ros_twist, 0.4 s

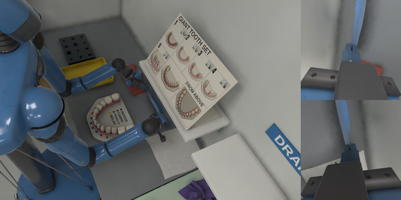R 602 -118 100, 58 44 -68, 75 3 66, 3. L 595 100 100, 61 -40 -68, -75 -2 -66, 3. Base. Camera 163 -695 1252, 30 50 -81, 92 -38 10

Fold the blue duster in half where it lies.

right_twist: {linear: {x: -0.024, y: 0.000, z: -0.017}, angular: {x: 0.01, y: 0.16, z: 0.00}}
right_gripper: {position: 0.005}
left_twist: {linear: {x: -0.024, y: -0.001, z: -0.017}, angular: {x: 0.00, y: 0.15, z: 0.00}}
left_gripper: {position: 0.005}
cmd_vel: {linear: {x: 0.000, y: 0.000}, angular: {z: 0.000}}
